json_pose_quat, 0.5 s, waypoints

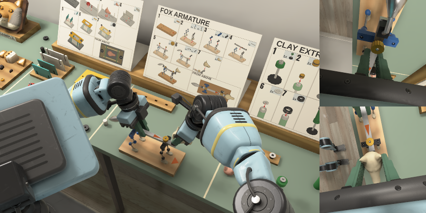R 575 -101 183, 1 41 -91, 100 1 1, 37. L 573 33 127, 0 -34 -94, 100 1 0, 13. Base. Camera 62 -343 991, 56 34 -76, 49 -87 -3
{"right": {"position": [0.575, -0.101, 0.183], "rotation": [0.147, -0.687, -0.695, -0.152], "gripper": 0.037}, "left": {"position": [0.573, 0.033, 0.127], "rotation": [0.123, 0.692, 0.701, -0.121], "gripper": 0.013}, "base": [0.000, 0.000, 0.000]}

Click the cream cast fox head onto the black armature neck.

{"right": {"position": [0.575, -0.101, 0.182], "rotation": [0.147, -0.688, -0.695, -0.149], "gripper": 0.054}, "left": {"gripper": 0.030}}
